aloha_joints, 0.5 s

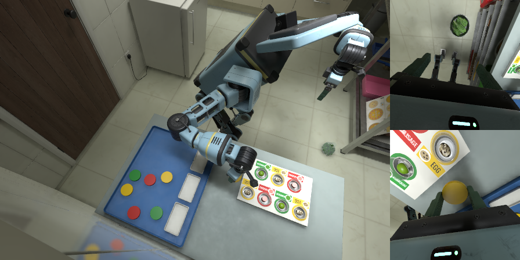R joints -49 63 90 121 91 -100 20, 253 -570 92, -1 0 -100, -28 -96 0, 57. L joints 146 9 -84 92 114 -98 85, 431 -23 254, 0 0 -100, 0 -100 0, 110. Torso joints 338. Base. Camera 248 -914 1009, -27 43 -86, 85 52 0
[2.540, 0.162, -1.474, 1.602, 1.989, -1.712, 1.491, 1.00, -0.855, 1.092, 1.574, 2.118, 1.583, -1.743, 0.348, 0.52, 0.338, 0.000, 0.000, 0.000]

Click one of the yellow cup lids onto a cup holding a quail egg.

[2.540, 0.163, -1.474, 1.603, 1.989, -1.712, 1.491, 1.00, -0.820, 1.473, 1.478, 1.842, 1.577, -1.679, 0.452, 0.44, 0.338, 0.000, 0.000, 0.000]
